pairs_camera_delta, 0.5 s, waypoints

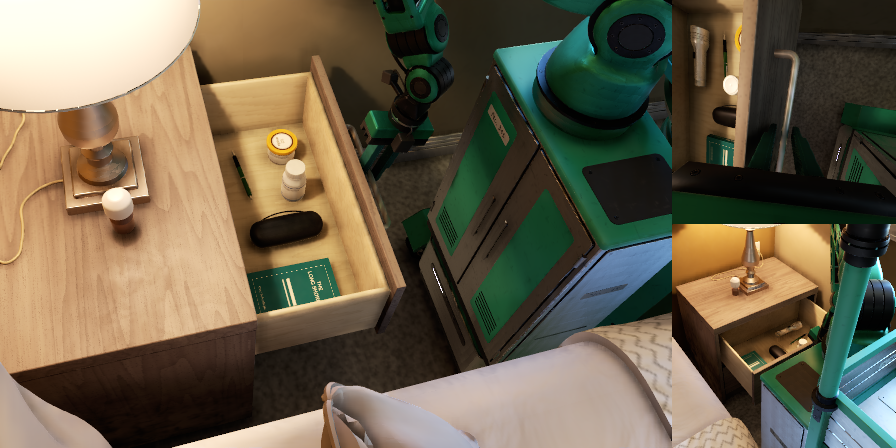R 67 -106 1360, -36 55 76, 89 -4 45, 28. Camera 1526, 12 -52 -84

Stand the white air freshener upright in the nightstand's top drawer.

position x=+11 y=-47 z=-81 rotation rx=+3.0 ry=+9.9 rz=-6.3
